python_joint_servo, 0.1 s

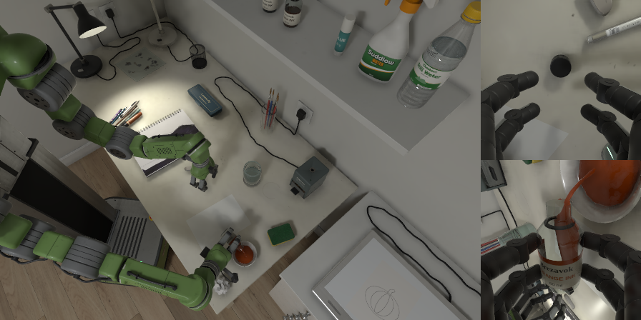R joints 10 8 64 15 82 -95 138, 639 -94 80, 27 75 -60, -46 -44 -77, 34, tips 18 -25 145, 18 25 146, -18 25 146, -18 -25 146. L joints -8 -3 51 66 117 151 12, 511 135 60, 0 0 -100, 39 92 0, 44, tips 18 30 147, 18 -30 147, -18 -30 147, -18 30 147. Torso joints 628. Camera 707 -339 1081, -6 49 -87, 99 10 -1
right.servo_j([0.173, 0.134, 1.112, 0.257, 1.436, -1.665, 2.412])
right.gripper.move(0.034)
right.move_thumb(0.018, -0.025, 0.145)
right.move_index(0.018, 0.025, 0.146)
right.move_middle(-0.018, 0.025, 0.146)
right.move_ring(-0.018, -0.025, 0.146)
left.servo_j([-0.144, -0.056, 0.894, 1.158, 2.042, 2.641, 0.217])
left.gripper.move(0.044)
left.move_thumb(0.018, 0.030, 0.147)
left.move_index(0.018, -0.030, 0.147)
left.move_middle(-0.018, -0.030, 0.147)
left.move_ring(-0.018, 0.030, 0.147)
torso.move(0.628)

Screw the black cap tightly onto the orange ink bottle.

right.gripper.move(0.020)
right.move_thumb(0.018, 0.009, 0.129)
right.move_index(0.018, -0.022, 0.118)
right.move_middle(-0.018, -0.022, 0.118)
right.move_ring(-0.018, 0.022, 0.119)
left.gripper.move(0.045)
